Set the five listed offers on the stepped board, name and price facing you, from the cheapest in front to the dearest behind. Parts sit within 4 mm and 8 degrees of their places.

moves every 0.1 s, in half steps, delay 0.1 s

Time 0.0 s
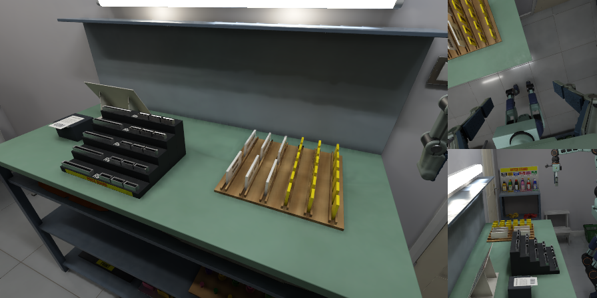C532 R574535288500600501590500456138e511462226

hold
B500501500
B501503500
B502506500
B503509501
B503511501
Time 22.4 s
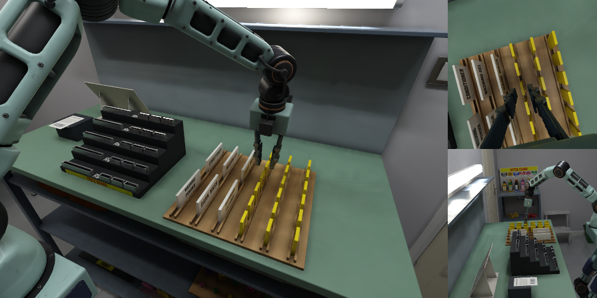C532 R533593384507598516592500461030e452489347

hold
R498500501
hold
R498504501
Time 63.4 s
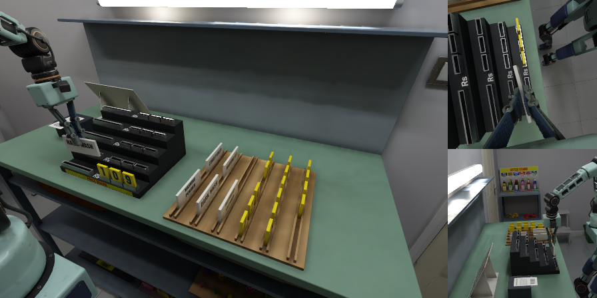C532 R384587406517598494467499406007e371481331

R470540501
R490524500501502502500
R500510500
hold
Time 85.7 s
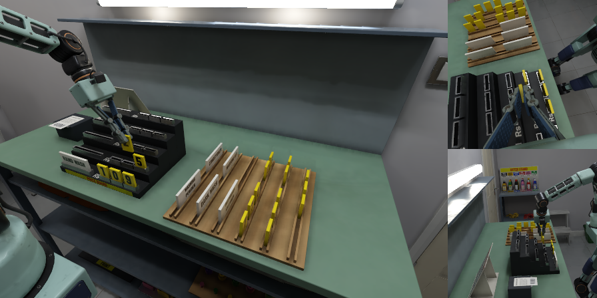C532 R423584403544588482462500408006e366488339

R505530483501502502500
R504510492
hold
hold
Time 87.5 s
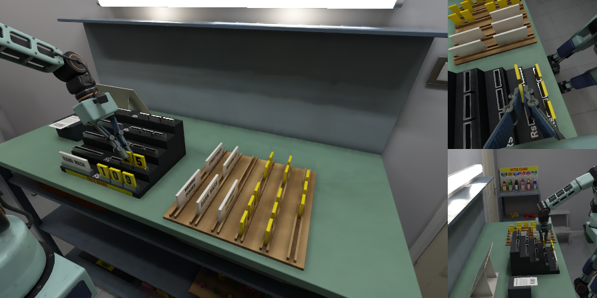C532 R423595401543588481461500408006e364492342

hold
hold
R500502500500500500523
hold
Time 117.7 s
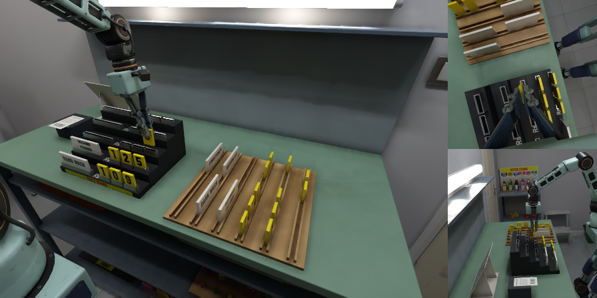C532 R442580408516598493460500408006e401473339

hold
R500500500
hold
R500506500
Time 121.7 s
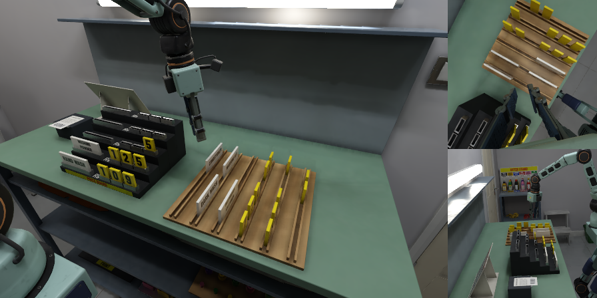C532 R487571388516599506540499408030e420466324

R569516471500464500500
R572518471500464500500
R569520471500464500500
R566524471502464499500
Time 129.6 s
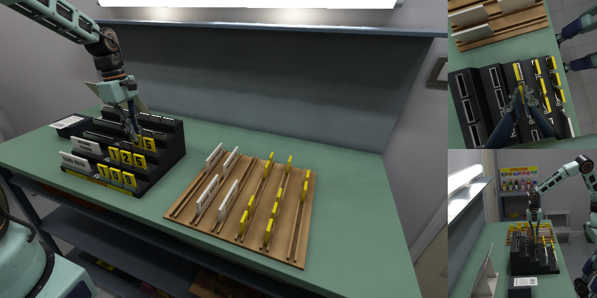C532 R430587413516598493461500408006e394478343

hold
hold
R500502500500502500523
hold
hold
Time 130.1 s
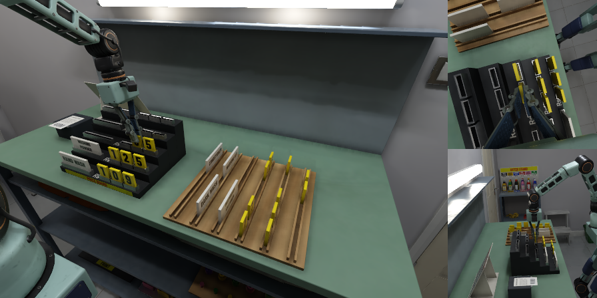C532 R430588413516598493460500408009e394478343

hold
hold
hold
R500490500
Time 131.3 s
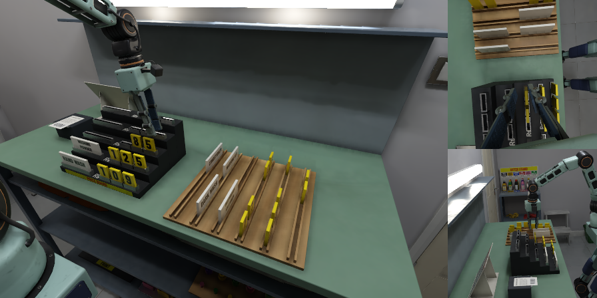C532 R451576406517599497483500401030e404472336

R605504468500464500500
R604506466500464500500
R605506468500462500500
R603510469500462500500
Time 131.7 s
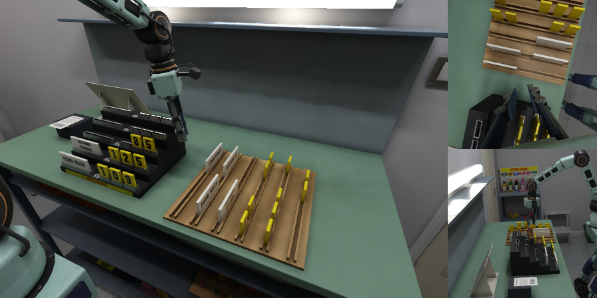C532 R474577399516599501511499401030e414470334

R605512468500462500500
R603512469502462499500
R605512468500462497500
R604514466499462498500
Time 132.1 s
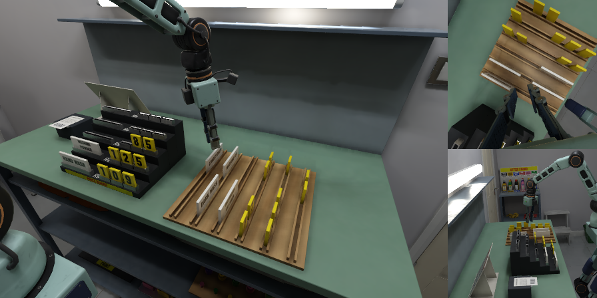C532 R497580392515599506539499408030e425471335

R603514469500462500500
R603516469502462499500
R602516468502462499500e568528505
R604518466502462499500
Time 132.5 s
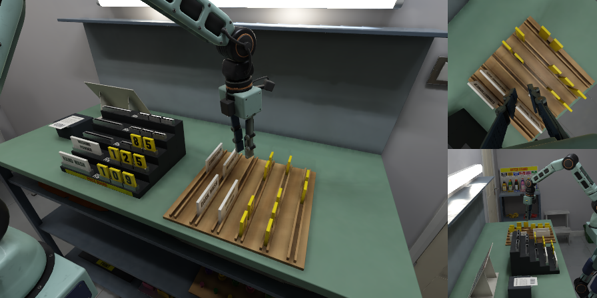C532 R520583384513599509564499423030e440476337

R603520469502462499500
R603522469502462499500
R602522468500462497500
R600526469500466497500
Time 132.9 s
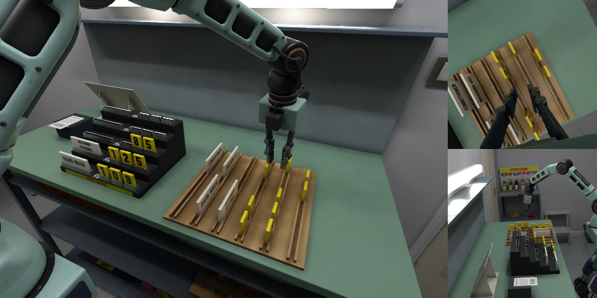C532 R543588377510599513583499444030e458485336

R594530471502472499500
R573530476502482499500
R540524486
R515514496
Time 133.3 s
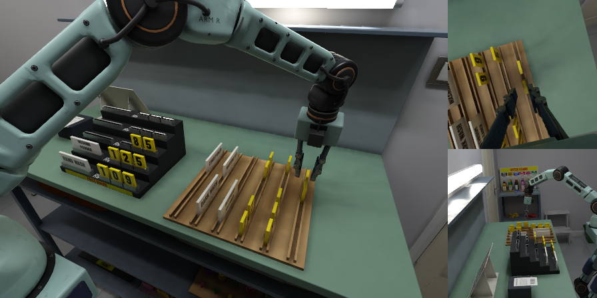C532 R561594371507599514592499460030e475498334

R506506501500500497500
hold
hold
hold
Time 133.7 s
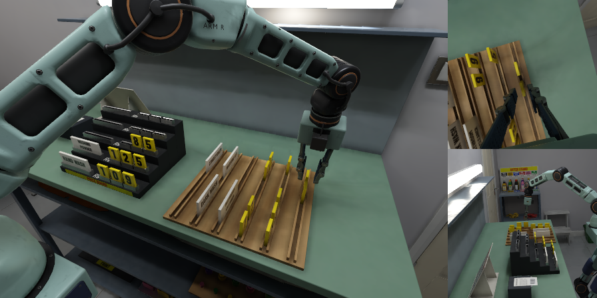C532 R562595371508599515592498461030e477500333

R500514500
R500532500
R498544501500498500500
R498546501
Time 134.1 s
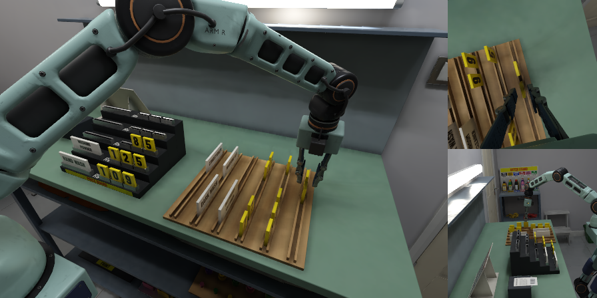C532 R562600371508599514592498461030e477501334

R500536500
R500524500
hold
R500504500
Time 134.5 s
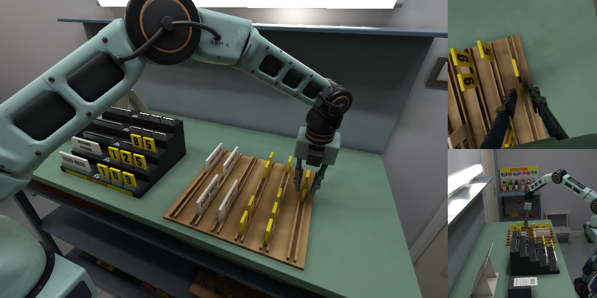C532 R562607371508599514592498461030e479504335

hold
R500500500500500500470
hold
hold
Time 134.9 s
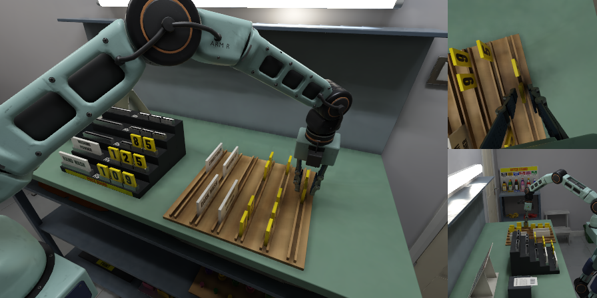C532 R562607371508599515592498461027e479504335

hold
hold
hold
hold
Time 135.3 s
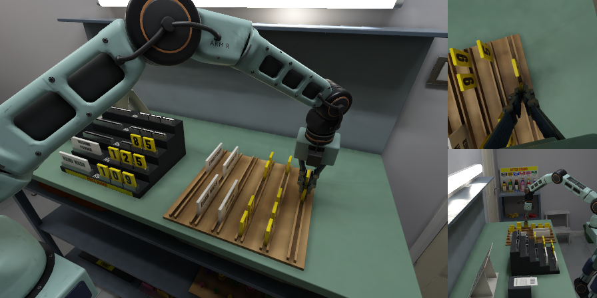C532 R562607371508599515592498461007e479504335

hold
R500490500
R500472500
R492450499
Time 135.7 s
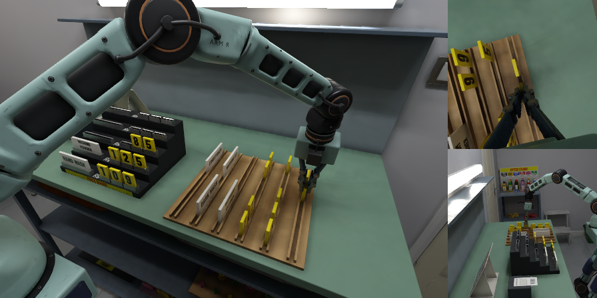C532 R562605371508599515592498461006e479504334

R477430500
R453426499500504500500
R430430499498512501500
R412442501500522503500
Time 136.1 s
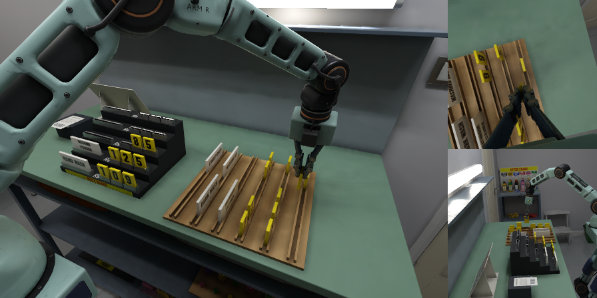C532 R555591371510598515591497459006e472494333

R406452503500528503500
R404460505498532501500e412442498
R403466506498532501500e412450496
R397470508498534501500
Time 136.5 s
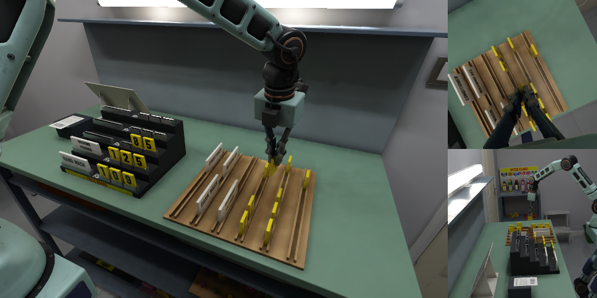C532 R534580372512598513580498440006e453479331

R397474508497534502500
R398476510498532504500
R400478513500532503500
R399480514498534501500
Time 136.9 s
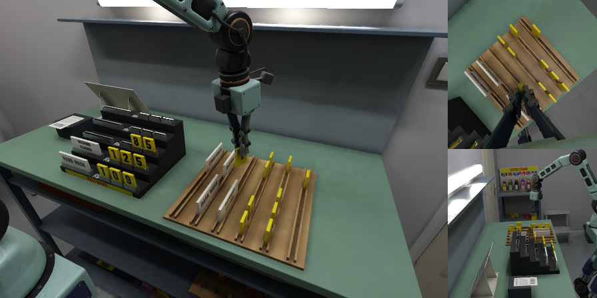C532 R511575374514598510563499422006e435469326

R396482516498534501500
R400484518498534501500
R398486520500534500500
R399488521500532500500
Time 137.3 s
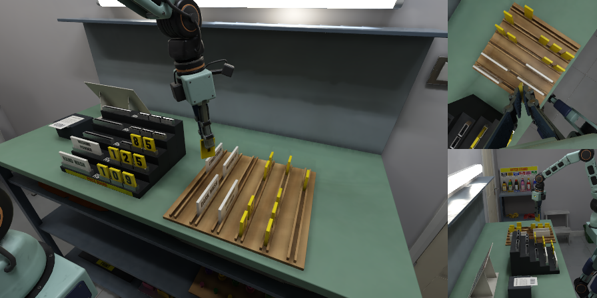C532 R489571378517598506540499408006e423464317

R399488524501532502500
R399490527500534503500
R400492528500534503500
R402494531500534500500
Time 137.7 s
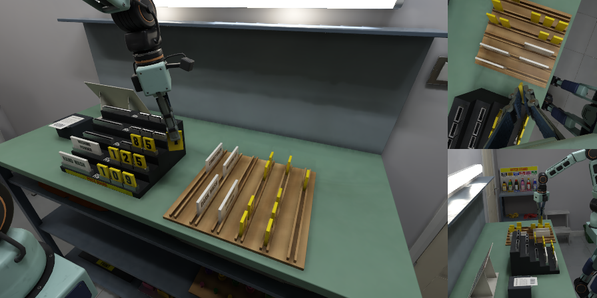C532 R466568383517598502517499401006e417463311

R402496534500534500500
R400498538501534502500
R403500541501534502500
R407504543501534502500
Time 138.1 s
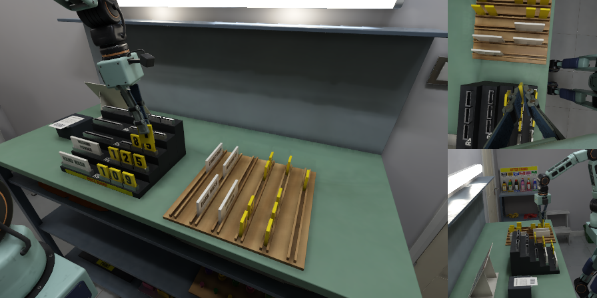C532 R444568391517598498491499400006e414463313

R407510550501534502500
R415516557500532500500
R420522563500528500500
R437532565501520502500e462532568
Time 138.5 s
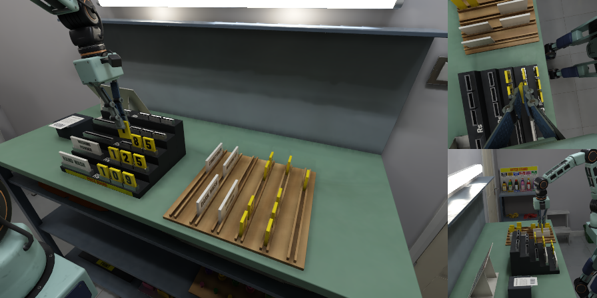C532 R424570403517598493467499406006e408466325

R458544566501510502500e468536569
R482544558
R502538542
R510524523
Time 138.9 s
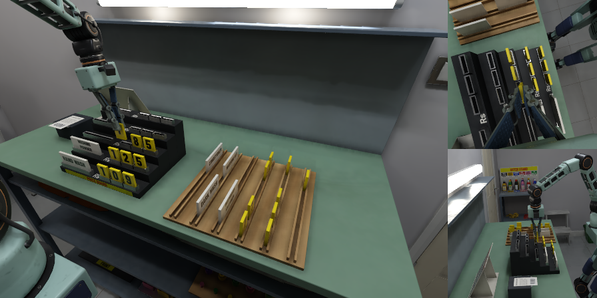C532 R417579416516598492460499408006e401474340

R508510507503500500500
hold
R502498499
hold
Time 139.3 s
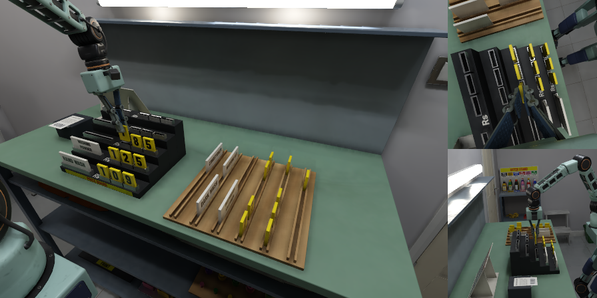C532 R418581418516599493460500408006e401476343

R500502500
R500506500
R498510501
R498512501
R500512500
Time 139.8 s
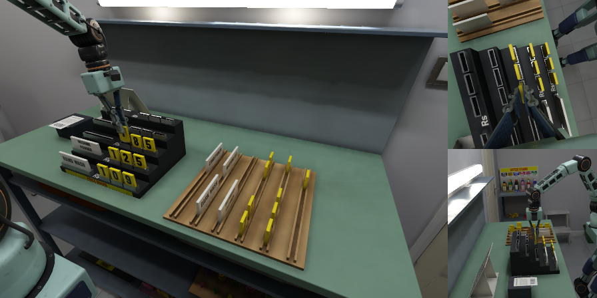C532 R418582418516598493460500408006e401476343

R500512500
R500510500
R500512500
R500512500
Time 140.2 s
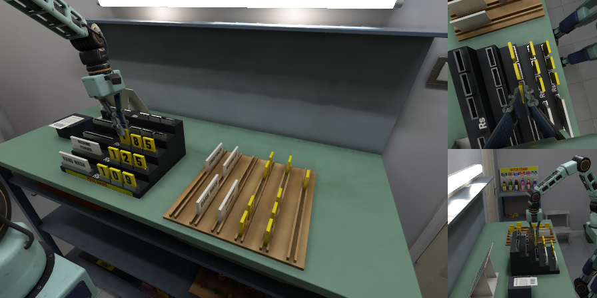C532 R418585418516598493460500408006e401477344

R500512500
R500510500
R500508500
hold
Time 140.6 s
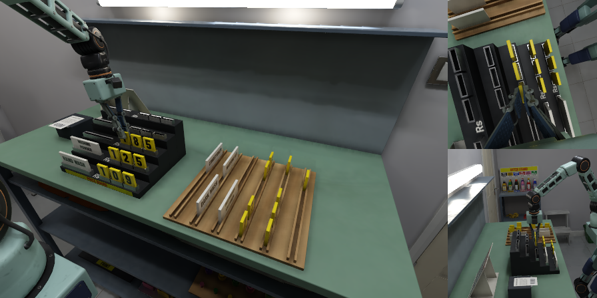C532 R418587418516598493460500408006e401478345

hold
R500500500500500500523
hold
hold
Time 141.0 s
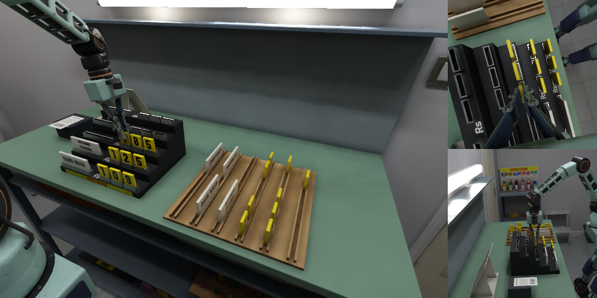C532 R418588418516598493460500408010e401478345

hold
hold
hold
R500496500
R500478500
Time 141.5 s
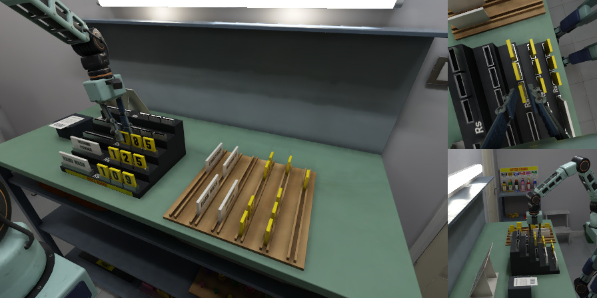C532 R418588418516598493460500408030e401478345

R503456500500498500500
R516440500500488500500
R533434500500476500500
R550446499498468501500
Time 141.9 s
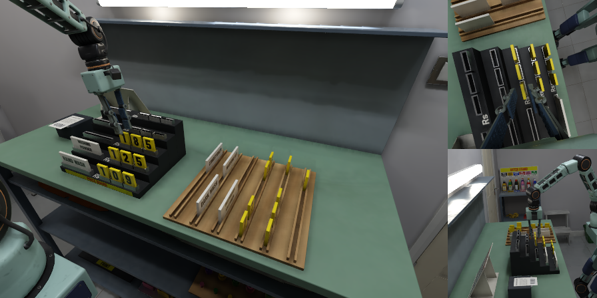C532 R419579418516599494464500407030e402475342

R560462498498462501500
R566478499500462500500
R568488499500462500500
R571494500500462500500
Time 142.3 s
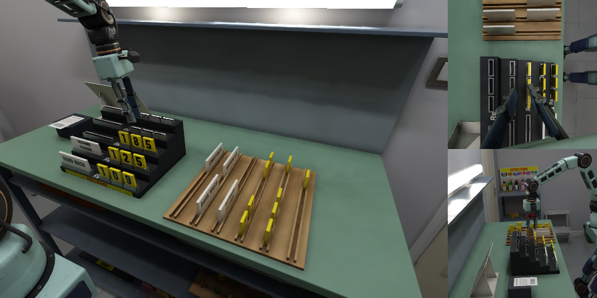C532 R431570418517599498490499401030e408472337

R571500500500462500500
R571504500500462500500
R568506499499462498500
R570510501499460498500
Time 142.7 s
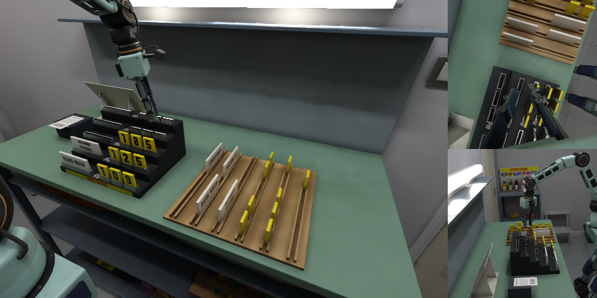C532 R447570418516599502519499402030e414471336

R570512498500460500500
R570514498500462500500
R568516499502462499500
R567520501502462499500
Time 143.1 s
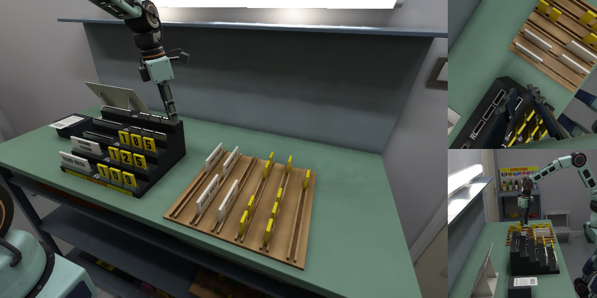C532 R463572417515599507547498412030e421472337

R568524499500462500500
R567526501500460500500
R564530500500460500500
R561532500502462499500
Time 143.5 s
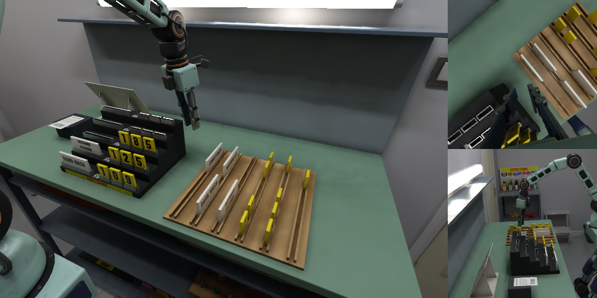C532 R478577417513599511571498430030e429474339

R558540500502462499500
R553550499502464499500
R543554499502468499500
R527552499500480500500
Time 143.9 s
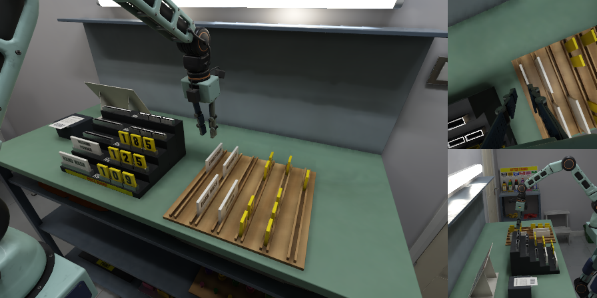C532 R491586417510599514588498453030e439479342

R513544500
R503524500
R500506500502500499500
hold
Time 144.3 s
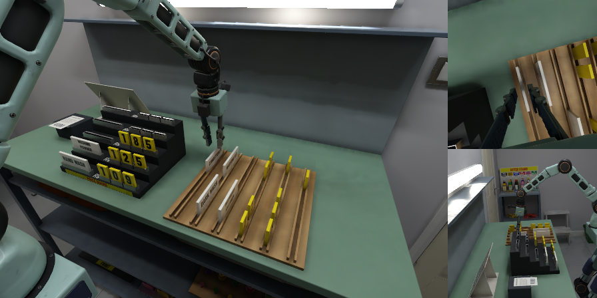C532 R495595417508599515592498461030e444483344

hold
R500514500
R501530502
R500544503
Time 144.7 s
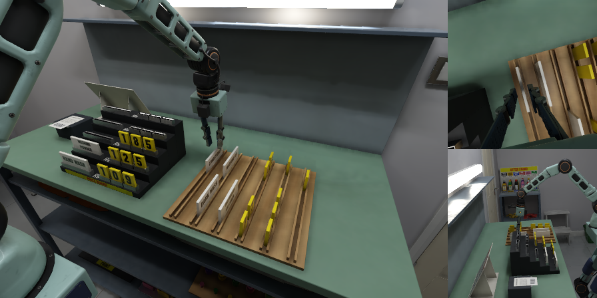C532 R495596417509598515592498461030e445483344

R500546503
R500536500
R500522500
R499510498
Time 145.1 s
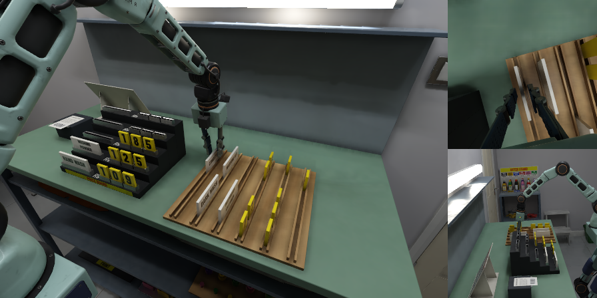C532 R495606417509598515592498461030e447486348

hold
hold
R500500500500500500470
hold
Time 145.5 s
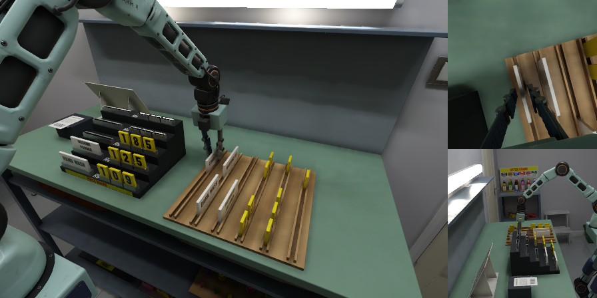C532 R495607417509598515592498461030e447487348

hold
hold
hold
hold
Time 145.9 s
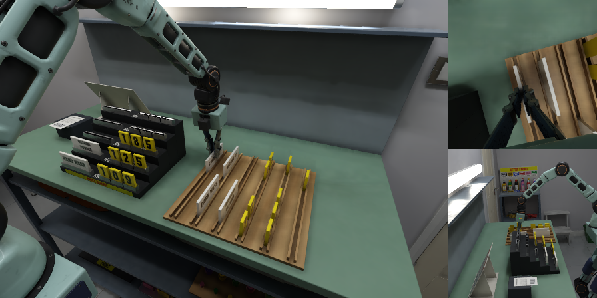C532 R495607417509598515592498461007e447487348

R500496500
R500480500
R500460500500502500500
R496436501500508500500
